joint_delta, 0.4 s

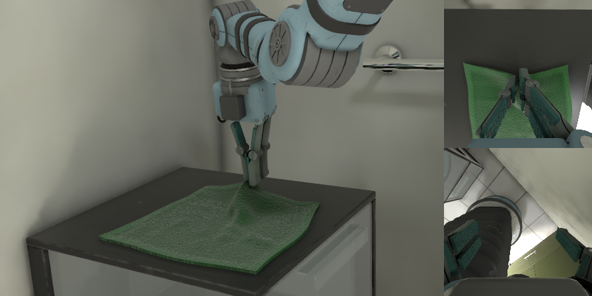R joints -7 0 90 0 -83 0, 266 -212 769, 0 0 -100, 0 -100 0, 120. L joints 39 13 60 16 -95 130, 502 292 934, 10 -9 -99, -70 -72 -1, 4. Torso joints 483. Camera -444 525 1227, 95 -19 -25, -21 -98 -6

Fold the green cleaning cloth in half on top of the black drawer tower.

R499499501499500500500 L386634700718472541496
